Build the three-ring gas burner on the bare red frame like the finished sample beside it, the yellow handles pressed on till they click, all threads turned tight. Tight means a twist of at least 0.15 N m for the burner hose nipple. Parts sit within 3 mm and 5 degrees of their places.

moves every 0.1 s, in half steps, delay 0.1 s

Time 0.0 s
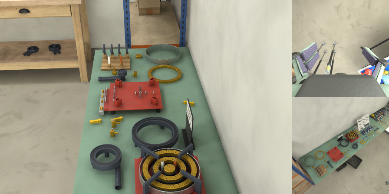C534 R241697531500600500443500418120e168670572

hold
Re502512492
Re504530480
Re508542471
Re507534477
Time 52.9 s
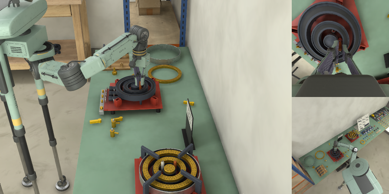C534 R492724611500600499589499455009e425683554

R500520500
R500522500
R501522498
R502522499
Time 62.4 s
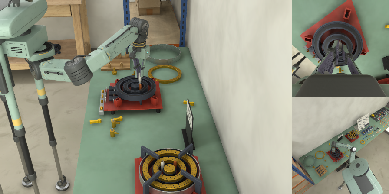C534 R492720622500600500589500455009e431681559

R500504500
hold
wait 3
R500502500501500498500
R498506499
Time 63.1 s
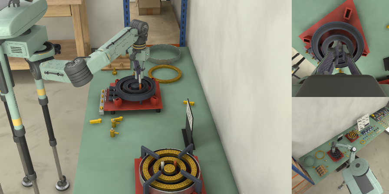C534 R491721622500600500589500455009e431681559

R498510499
R500512500
R502512501
R500512500
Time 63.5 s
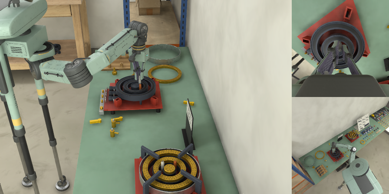C534 R491723622501600500589499455009e430683558

R500512500
R500512500e498498499
R500510500
R500510500
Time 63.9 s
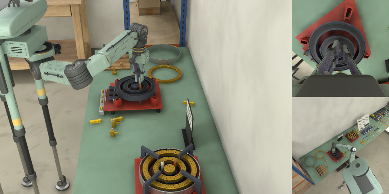C534 R491725622501600500589499455009e430683558

R500512500
R500512500
R500510500
R500508500
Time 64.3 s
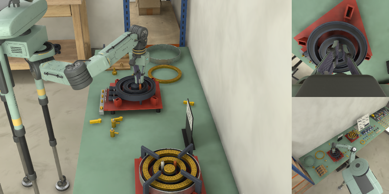C534 R491728622501600500589499455009e430684557

hold
hold
R500502500
R500500500500500500511
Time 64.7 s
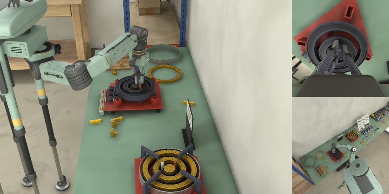C534 R491728622501600500589499455009e430685557

hold
hold
hold
hold
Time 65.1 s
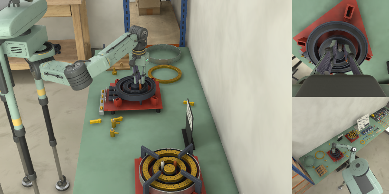C534 R491728622501600500589499455020e430685557

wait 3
R500490500
R500476500500500500533
R499460502
R500452506
R499464525500502500500e509474519
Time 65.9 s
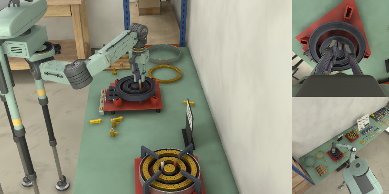C534 R491724622501600500589499455024e430683558

R499484546500506500500e519480527
R498498579500510500500e535482544
R496502605500512500500e547482560
R495502626500512500500e557480577
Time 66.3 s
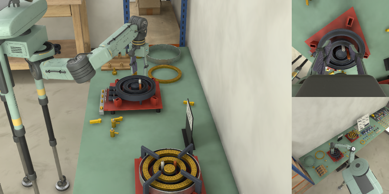C534 R491719631501600500588499452053e434679564

R495500630500512500500e555480583
R495500630502514501500e553482590
R495500630502514501500e547484595
R496500628500514500500e542488600
